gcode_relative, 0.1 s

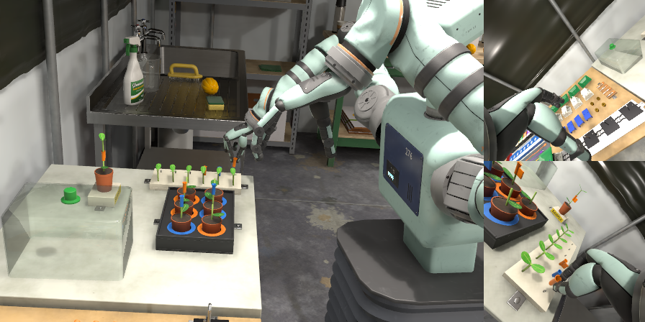R 378 -489 79, 0 0 -100, 99 -12 0, 0, tips 13 31 105, 14 43 105, 6 37 55. L 409 302 434, 0 0 -100, -100 0 0, 81, tips 13 10 103, 18 -89 104, 3 -90 105. Base. Camera 584 955 704, -14 -91 -40, -99 13 7

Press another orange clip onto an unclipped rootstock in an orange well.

T1 G91 G1 X5.6 Y19.5 Z10.9 A0.0 B0.0 C-0.3 S0.6
T2 G91 G1 X-0.4 Y0.3 Z0.1
